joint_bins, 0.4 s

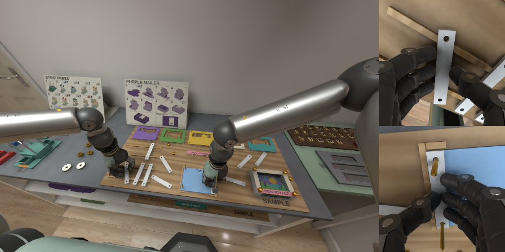R joints 112 16 -122 123 -58 4 103, 393 -64 35, 1 0 -100, 0 100 0, 0, tips 0 -10 145, 23 8 147, 0 8 147, -23 8 147. L joints 117 68 -131 126 -72 0 -100, 397 350 38, 0 -1 -100, 45 -89 1, 15, tips 0 18 145, 23 -16 147, 0 -16 147, -23 -16 147. Torso joints 671. Base. Camera 137 11 602, 72 8 -69, 11 -99 0

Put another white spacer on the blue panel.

128 128 128 128 128 128 128 24 128 116 131 128 138 129 128 138 129 128 138 129 127 128 128 128 129 127 128 7 128 122 127 128 134 128 128 134 128 128 134 128 128 128 128 128
